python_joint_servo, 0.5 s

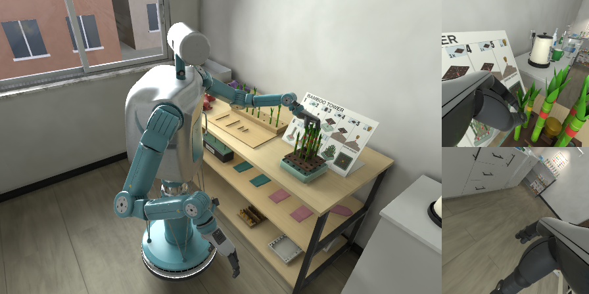R joints -18 27 38 129 25 -83 23, 324 -502 58, 0 -1 -100, 82 -58 0, 96, tips 15 -12 123, 21 106 124, 4 106 125. L joints 55 29 -33 76 57 -53 45, 676 162 167, 13 -71 -70, -98 -18 0, 0, tips 15 -37 124, 16 -58 125, 7 -45 63. Torso joints 296. Base. Camera 372 -1024 879, -10 81 -57, 99 14 2
right.servo_j([-0.306, 0.470, 0.664, 2.252, 0.434, -1.442, 0.407])
right.gripper.move(0.096)
right.move_thumb(0.015, -0.012, 0.123)
right.move_index(0.021, 0.106, 0.124)
right.move_middle(0.004, 0.106, 0.125)
left.servo_j([0.967, 0.498, -0.569, 1.333, 0.997, -0.917, 0.791])
left.gripper.move(0.000)
left.move_thumb(0.015, -0.037, 0.124)
left.move_index(0.016, -0.058, 0.125)
left.move_middle(0.007, -0.045, 0.063)
torso.move(0.296)
base.move(0.000, 0.000, 0.000)

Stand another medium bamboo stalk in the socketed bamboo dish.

left.servo_j([0.942, 0.496, -0.566, 1.326, 1.000, -0.885, 0.772])
left.move_thumb(0.016, -0.047, 0.121)
left.move_index(0.018, -0.048, 0.121)
